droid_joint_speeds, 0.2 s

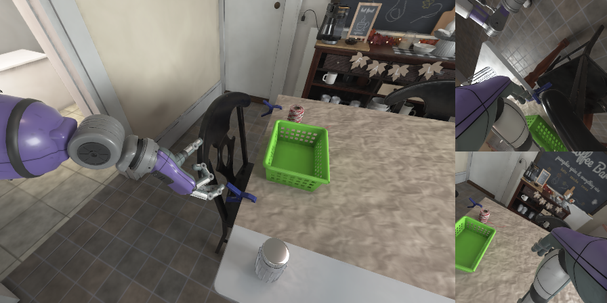R joints 149 44 -75 115 -100 98 -111, 520 -117 319, 0 0 -100, 100 0 0, 96, tips 15 -12 123, 21 106 124, 4 106 125, -13 107 122. L joints 111 100 -96 141 80 -23 -125, 444 241 94, 93 -20 -30, 35 66 66, 96, tips 15 12 123, 23 -106 124, 6 -106 125, -10 -40 67. Torso joints 217. Camera 211 43 434, 61 38 -70, 52 -85 0

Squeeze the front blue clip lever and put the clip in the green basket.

[0.00, 0.00, 0.00, 0.00, 0.00, 0.00, 0.00, 0.00, 0.000, 0.000, 0.000, 0.000, 0.000, 0.000, 0.000, 0.000, 0.000, 0.000, 0.000, 0.000, -0.20, 0.01, -0.19, 0.03, -0.58, 0.26, -0.41, 0.00, 0.000, 0.000, 0.000, 0.000, 0.000, 0.000, 0.000, 0.000, 0.000, 0.000, 0.000, 0.000, 0.000]
